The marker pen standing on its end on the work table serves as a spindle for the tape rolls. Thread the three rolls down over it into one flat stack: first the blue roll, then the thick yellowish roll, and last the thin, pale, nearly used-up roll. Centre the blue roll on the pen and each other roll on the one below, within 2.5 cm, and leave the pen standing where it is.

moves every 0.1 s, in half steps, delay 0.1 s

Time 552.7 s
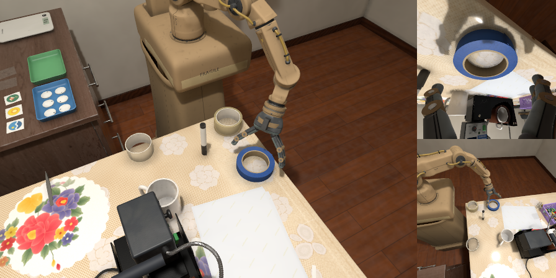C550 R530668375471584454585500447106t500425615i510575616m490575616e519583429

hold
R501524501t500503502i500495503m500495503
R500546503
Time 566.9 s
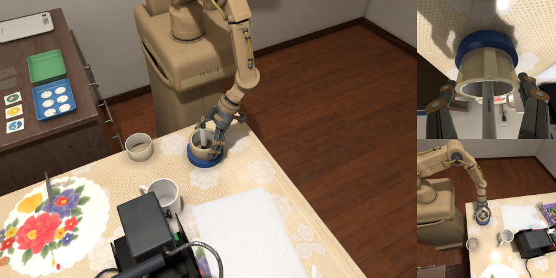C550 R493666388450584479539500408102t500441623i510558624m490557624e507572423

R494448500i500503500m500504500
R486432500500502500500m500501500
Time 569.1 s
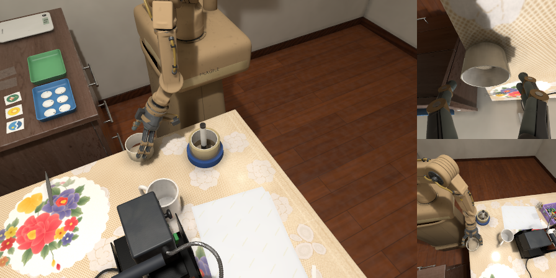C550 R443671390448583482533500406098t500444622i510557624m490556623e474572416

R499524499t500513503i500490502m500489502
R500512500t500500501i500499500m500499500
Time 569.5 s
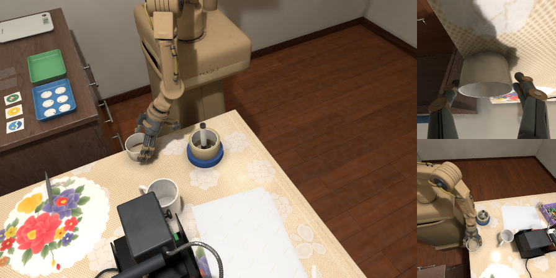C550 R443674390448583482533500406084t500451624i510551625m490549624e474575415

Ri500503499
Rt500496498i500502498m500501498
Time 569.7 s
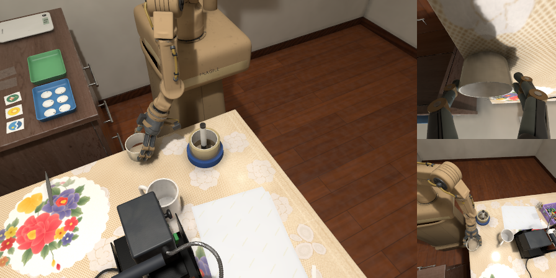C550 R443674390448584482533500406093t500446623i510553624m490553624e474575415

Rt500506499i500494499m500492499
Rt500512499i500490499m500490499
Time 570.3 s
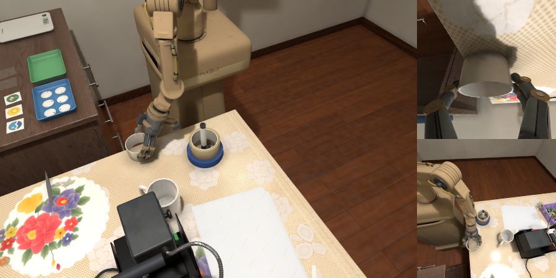C550 R443674390448584482533500406077t500452622i510544623m490544623e473575415

Rt500534496i500476498m500475498
Rt500538494i500473497m500472497
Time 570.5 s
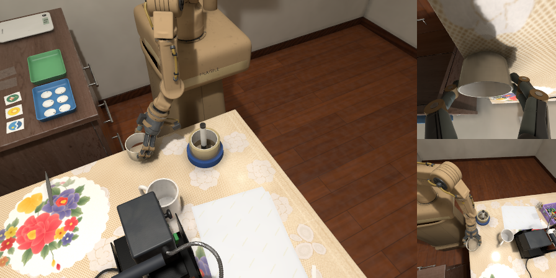C550 R443674390448584482533500406074t500454622i510543623m490543623e473575415

R500498497t500539492i500470495m500469495
R500492497t500537493i500471496
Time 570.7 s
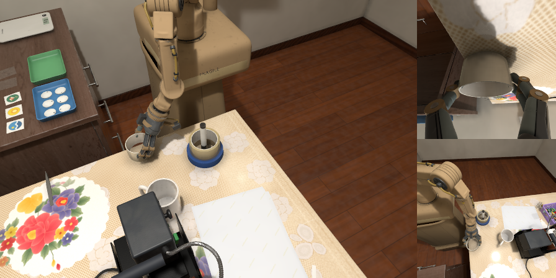C550 R443673390448584482533500406073t500455622i510543623m490543623e474575415

R499482499t500533495i500473497m500472497
R500470500t500528497i500476498m500475498
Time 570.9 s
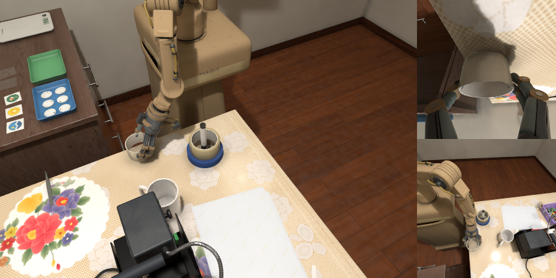C550 R442671390448584482533500406073t500455622i510543623m490543623e474573415

R504446499t500523498i500480498m500479498
R510426498500498500500t500520499i500483499m500482499
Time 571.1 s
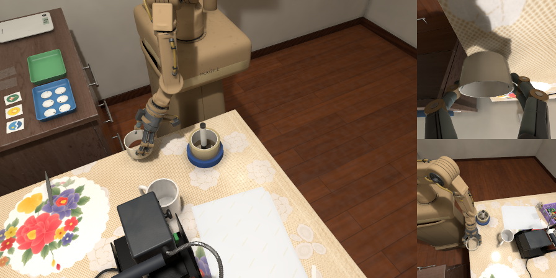C550 R443663390448584481534500406074t500455622i510543623m490543623e474568417

R521416498t500517499i500485499m500484499
R537412497500498500500t500516500i500486499m500485499
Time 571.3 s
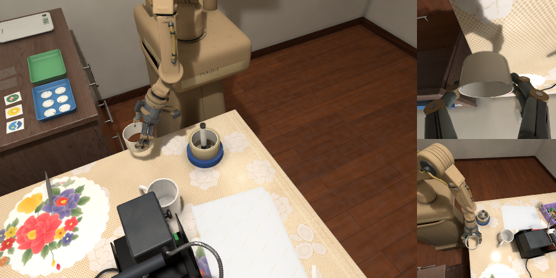C550 R446654390449584481535499406074t500454622i510543623m490543623e476560422

R557422496500496500500i500487500m500486500
R571434496t500516501
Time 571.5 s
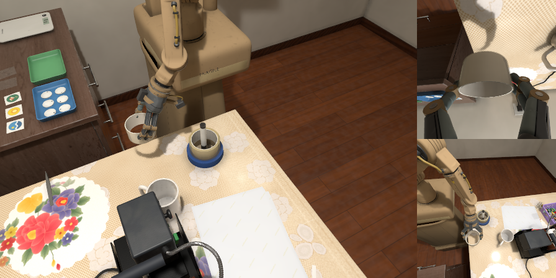C550 R451647390449584480536499407074t500454622i510543623m490543623e480553427

R583448494503498500500i500488500m500487500
R592460494t500518500i500487500m500486500
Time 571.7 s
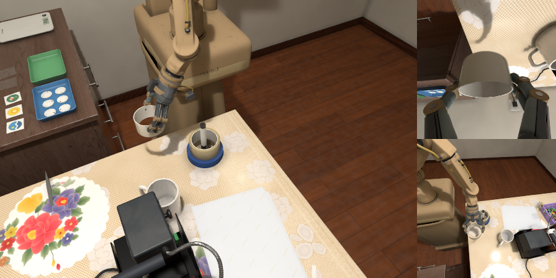C550 R463640389449584480537500407075t500454622i510543623m490543623e485550431

R596468493501498499500t500521499i500485499m500484499
R596472493t500522499i500484499m500483499
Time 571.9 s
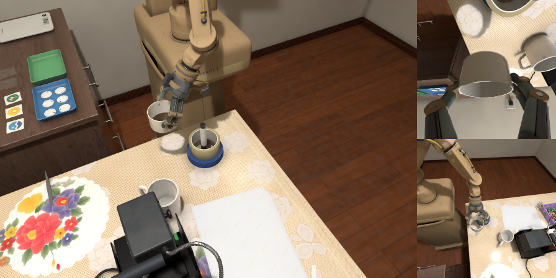C550 R474636389449584479537500407074t500454622i510543623m490543623e491549433

R595476494501498499500t500523499i500483499m500482499
R588482496501496499500t500522499
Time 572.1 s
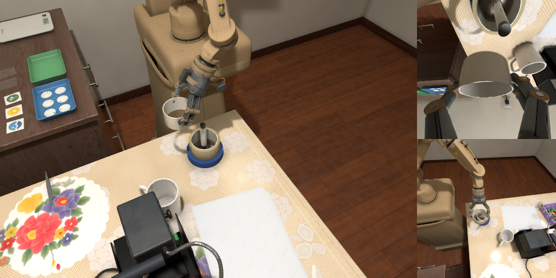C550 R484633388449584479538500408074t500454622i510543623m490543623e495549434

R568494496t500521499
R545506496
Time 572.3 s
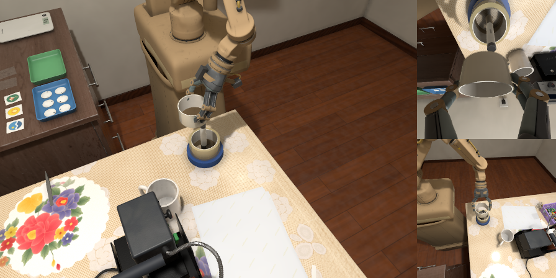C550 R491633388449584479539500408074t500454622i510543623m490543623e499550435

R521508495
R506504497
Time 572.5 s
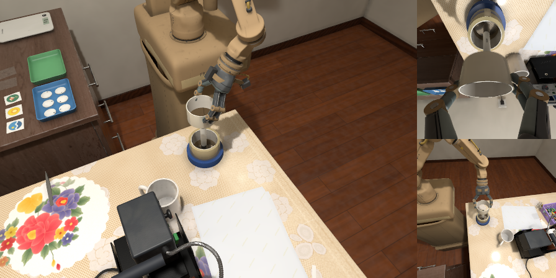C550 R493634388449584479539501408074t500454622i510543623m490543623e501551434

hold
hold
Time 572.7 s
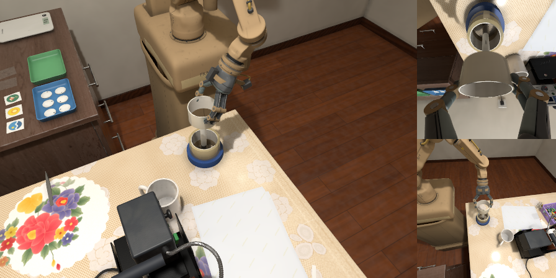C550 R493634388450584479539500408074t500454622i510543623m490543623e501551434

R499522499499498499500
R497546497
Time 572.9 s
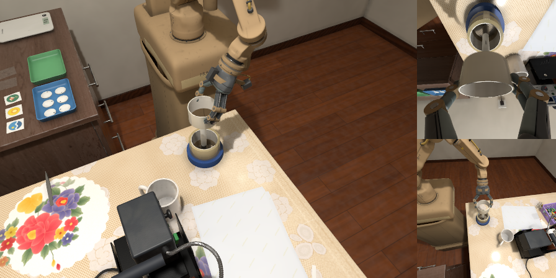C550 R493638388450584478540500408074t500454622i510543623m490543623e501552433

R497562497
R499572499
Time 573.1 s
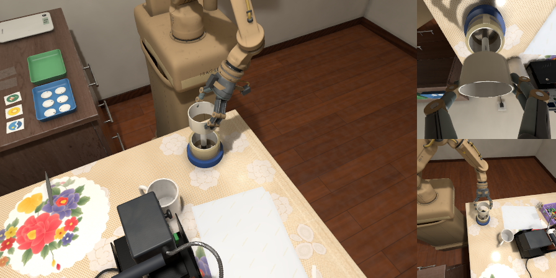C550 R493643388450584478540500408074t500454622i510543623m490543623e503556431

R500564500
R499548499
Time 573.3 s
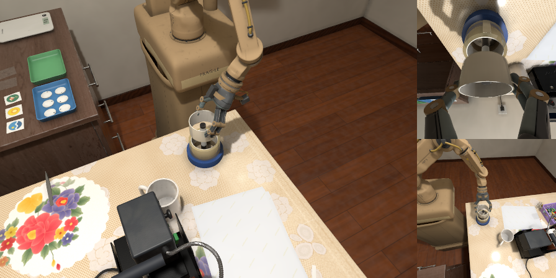C550 R493651388450584478540500408074t500454622i510543623m490543623e505561428

R499534499
R499524499
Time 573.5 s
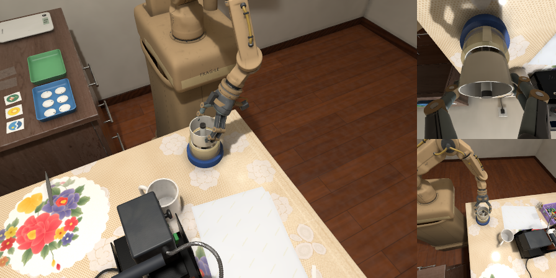C550 R493655388450584478540500408074t500454622i510543623m490543623e505564426

R499512499
hold
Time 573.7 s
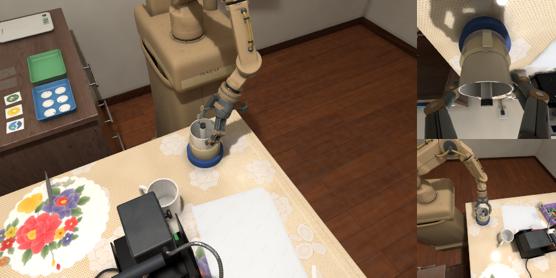C550 R493656388450584478540500408074t500454622i510543623m490543623e506565426

hold
Rt500510500i500492500m500491500
Rt500499500i500500501m500500501
Ri500501500m500501500
Rt500499500i500502500m500502500
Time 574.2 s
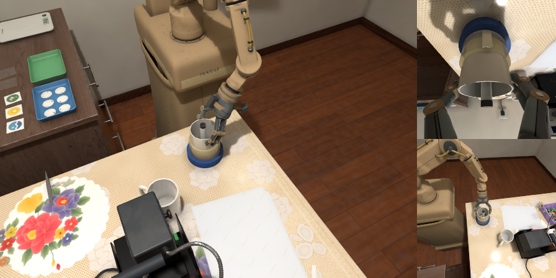C550 R493656388450584478540500408079t500451622i510545623m490546623e506565426

Rt500499500i500502500m500502500
Rt500498500i500503500m500502500
Rt500492500i500508500m500508500
Rt500488500i500513500m500513500
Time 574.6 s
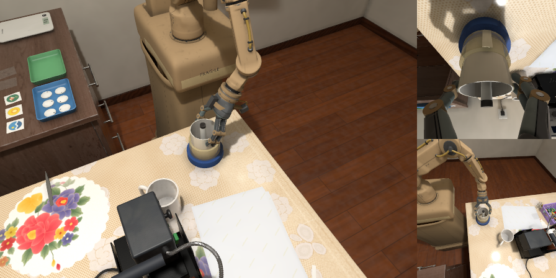C550 R493656388450584478540500408088t500447622i510550623m490549624e506565426

Rt500491501i500512500m500512500
Rt500494500
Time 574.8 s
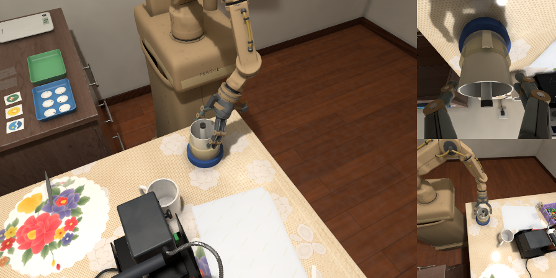C550 R493656388450584478540500408101t500441622i510557623m490557624e506565426

Rt500498500
hold
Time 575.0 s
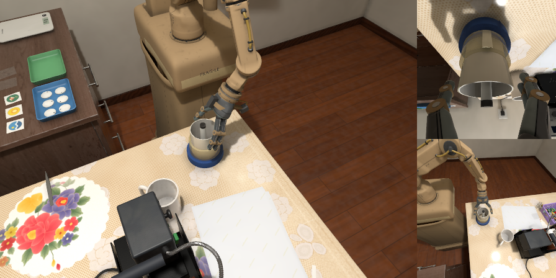C550 R493656388450584478540500408106t500439622i510560623m490559623e506565426

hold
hold
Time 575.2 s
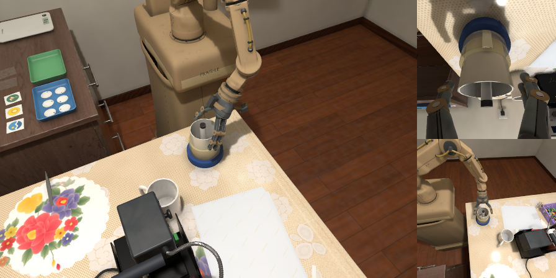C550 R493656388450584478540500408106t500439622i510560623m490559623e506565426

R499494499
R499484499
R500470500
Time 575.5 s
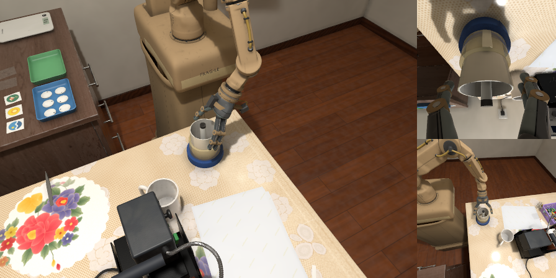C550 R493655388450584478540500408106t500439622i510560623m490559623e505563426

R500456500
R509442503
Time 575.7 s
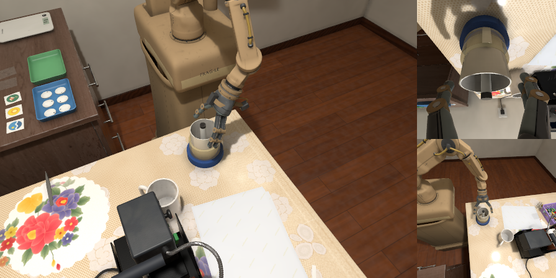C550 R493651388451584478540499408106t500439622i510560623m490559623e504560428

R521432510
R536434515
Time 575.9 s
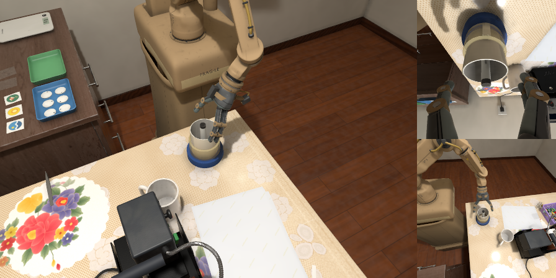C550 R495644388451584478540499408106t500439622i510560623m490559623e504555432

R546446519
R546460519
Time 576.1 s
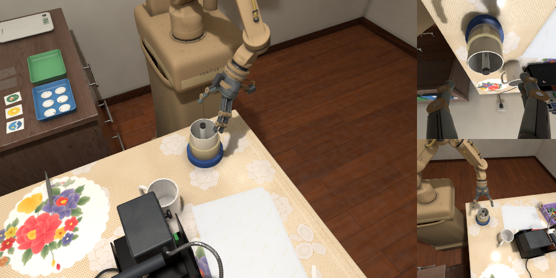C550 R501636391451584478540499408106t500439622i510560623m490559623e505553436

R537472516
R523482508
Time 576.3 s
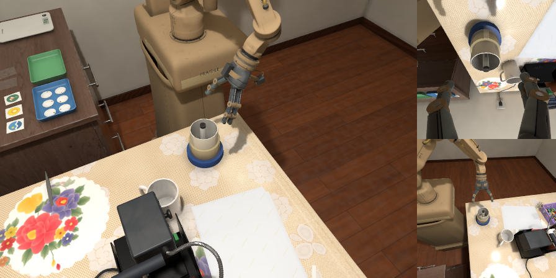C550 R505633393451584478540499408106t500439622i510560623m490559623e506552438

hold
R500500500
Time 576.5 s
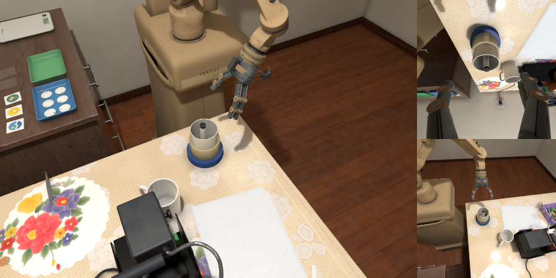C550 R507631393450584478540499408106t500439622i510560623m490559623e507552438

hold
R499500499
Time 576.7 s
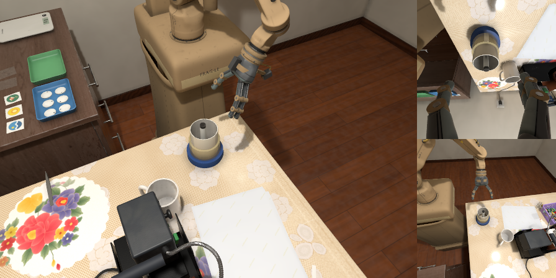C550 R507631394450584478540499408106t500439622i510560623m490559623e507552438

hold
hold
